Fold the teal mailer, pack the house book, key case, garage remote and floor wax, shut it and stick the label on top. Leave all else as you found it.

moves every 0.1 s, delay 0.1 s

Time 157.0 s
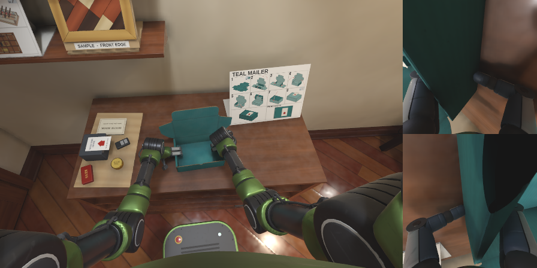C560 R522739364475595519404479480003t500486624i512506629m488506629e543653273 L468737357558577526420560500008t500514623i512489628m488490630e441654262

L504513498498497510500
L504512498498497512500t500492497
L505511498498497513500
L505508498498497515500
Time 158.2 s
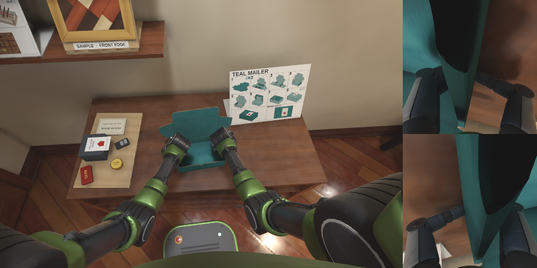C560 R522739364475595519404479479003t500486624i512506629m488506629e543653271 L468738355517595526403520489003t500514624i512494628m488494629e448652266

Lm500510493
hold
B500504500
B499515500
B498531500
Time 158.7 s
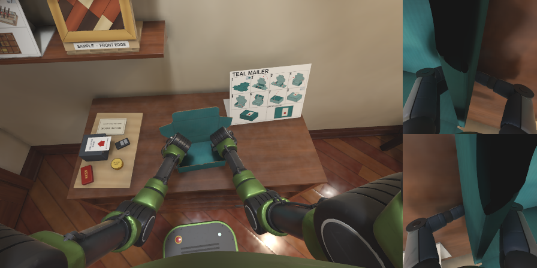C560 R521739363475595519404479479003t500486624i512506629m488505629e543653271 L468738355517595526403520489003t500514624i512494628m488494629e448652266

B498546500
B498554500
L497500500 B498556499
B498551499
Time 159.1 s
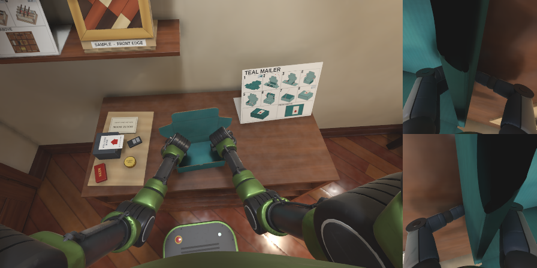C560 R521739363475595519404479479003t500486624i512506629m488505629e546653272 L468738355517595526403521489003t500514624i512494628m488494629e451652266

B498540500
B499524500
hold
Lt500487491i500508496m500510494
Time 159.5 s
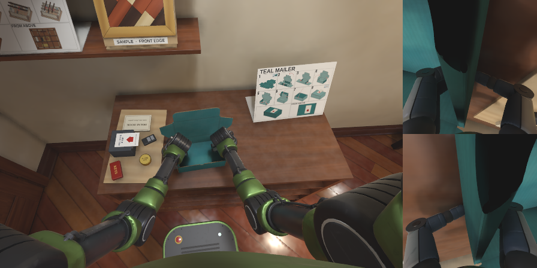C560 R524739364475595519404479480003t500486625i512506629m488505629e546653272 L470738356518595526403521489003t500514624i512494628m488494629e452652267

hold
hold
L499499500501500500500
hold
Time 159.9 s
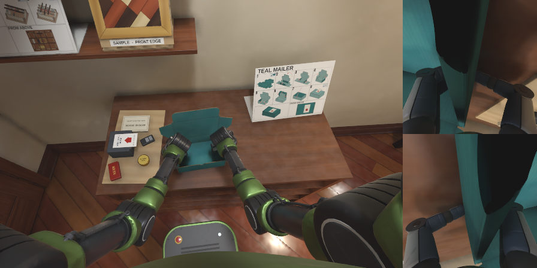C560 R521739363475595519404479480003t500486625i512506629m488505629e542653271 L468738355517595526403520489003t500514624i512494628m488494629e447652266

hold
Ri500493498m500489493
hold
hold
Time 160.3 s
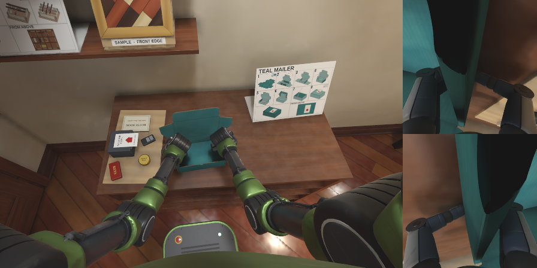C560 R522739364475595519404479480003t500486625i512506629m488505629e543653271 L468738356517595527403521489003t500514624i512494628m488494629e449652266

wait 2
Rt500508496i500495499m500493496 Lt500491495i500505498m500506497
Rt500501499i500499500m500499499 Lt500498499i500501499m500501499
Rt500499500i500501500m500501500 Lt500501500i500499500m500499500
Rt500498500i500503500m500503500 Lt500502500i500498500m500498500
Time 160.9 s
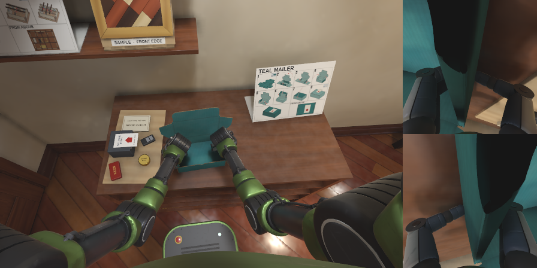C560 R522739364475595519404479480004t500485625i512506630m488505630e543653271 L468738356517595527403521489004t500515624i512494628m488494630e448652266

Rt500498500i500504500m500504500 Lt500503500i500497500m500497500
Rt500494501i500509500m500509500 Lt500506501i500491501m500491500
Rt500489503i500516501m500513501 Lt500510503i500486501m500487500
Rt500489504i500515501m500511501 Lt500511504i500489501
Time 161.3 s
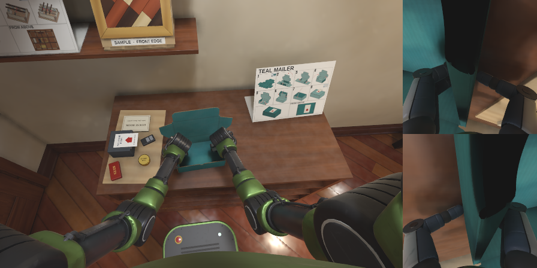C560 R522739363475595519404479479012t500481625i512510629m488510630e543653271 L469738356517595527403520489012t500519625i512490629m488490630e449652266

Rt500494503i500508501m500507500 Lt500505503i500493501
Rt500496503i500502500 Lt500499502i500497501m500497501
Rt500496503i500499500m500502500 Lt500495501
Rt500495503 L500500499
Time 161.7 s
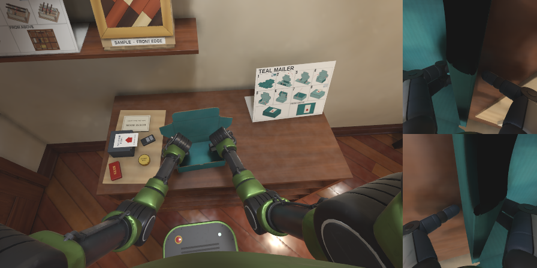C560 R522739364475595520404479479031t500474628i512523630m488521630e543653271 L469738356517595527403520489031t500527629i512479630m488479630e449652266

Rt500495503
Rt500494503
Rt500494504
hold
Rt500493504
hold
